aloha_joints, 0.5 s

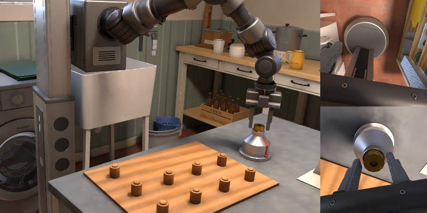R joints -39 129 -21 90 -23 29 -106, 393 -671 113, 0 0 -100, 68 -73 0, 46. L joints 121 -3 -89 124 -71 25 -139, 316 -18 263, 0 0 -100, 0 -100 0, 110. Torso joints 716. Base. Camera -537 -1473 536, 52 80 -30, 85 -53 6
[2.113, -0.054, -1.547, 2.161, -1.242, 0.438, -2.418, 1.00, -0.676, 2.249, -0.368, 1.577, -0.400, 0.508, -1.855, 0.42, 0.716, 0.000, 0.000, 0.000]

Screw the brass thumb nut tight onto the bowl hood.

[2.113, -0.053, -1.546, 2.161, -1.242, 0.438, -2.418, 1.00, -0.676, 2.246, -0.360, 1.574, -0.410, 0.509, -1.826, 0.21, 0.716, 0.000, 0.000, 0.000]
